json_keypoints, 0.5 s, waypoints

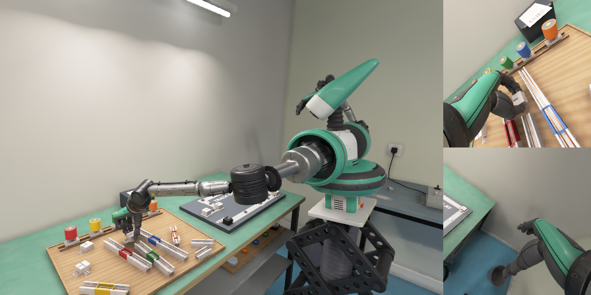R 328 -400 1266, 0 0 -100, 100 0 0, 96, tips 15 -12 123, 21 106 124, 4 106 125, -13 107 122, -28 104 102. L 500 642 861, -1 1 -100, -100 -5 1, 24, tips 15 -27 124, 24 -66 125, 6 -66 125, -10 -42 57, -22 -41 51. Base. Camera -229 1015 1351, 64 -74 -21, -75 -66 3
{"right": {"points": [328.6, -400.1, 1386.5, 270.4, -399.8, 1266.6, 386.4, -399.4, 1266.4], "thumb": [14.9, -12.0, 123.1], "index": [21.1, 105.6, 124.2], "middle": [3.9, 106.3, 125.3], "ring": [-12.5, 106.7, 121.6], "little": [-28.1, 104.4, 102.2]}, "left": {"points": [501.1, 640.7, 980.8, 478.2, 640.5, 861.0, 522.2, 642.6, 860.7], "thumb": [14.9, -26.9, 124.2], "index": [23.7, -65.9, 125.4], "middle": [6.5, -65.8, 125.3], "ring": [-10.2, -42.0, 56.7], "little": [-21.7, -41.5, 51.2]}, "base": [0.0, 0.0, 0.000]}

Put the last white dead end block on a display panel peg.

{"right": {"points": [328.5, -400.4, 1386.4, 270.3, -400.1, 1266.6, 386.3, -399.7, 1266.3]}, "left": {"points": [539.4, 586.1, 1032.3, 524.3, 583.7, 912.4, 552.5, 589.8, 912.2], "thumb": [17.9, -50.8, 116.2], "index": [21.6, -53.9, 121.4], "middle": [5.3, -53.7, 120.2], "ring": [-10.6, -42.3, 56.5], "little": [-21.4, -41.5, 51.0]}, "base": [0.2, -0.1, 0.000]}
